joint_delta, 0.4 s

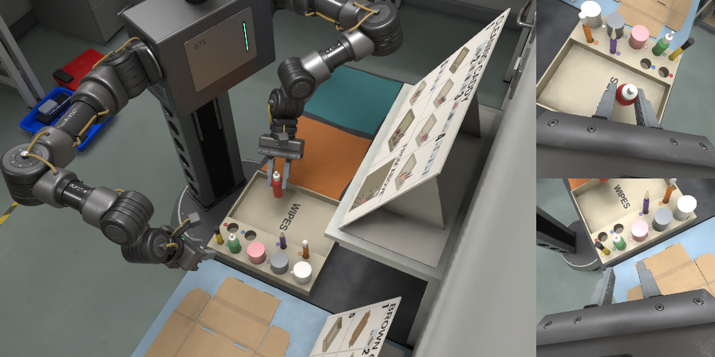R joints 112 60 -114 94 -66 40 -147, 501 -360 175, -7 56 -83, 99 13 0, 36. L joints 100 4 -104 121 -52 -32 -35, 447 -93 134, 37 -52 -77, -82 -58 0, 29. Torso joints 686. Base. Camera 1125 -572 1253, -50 34 -80, 64 77 -8

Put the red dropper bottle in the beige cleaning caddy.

R501500500500500501500500 L482398513394540546410497 B500500500
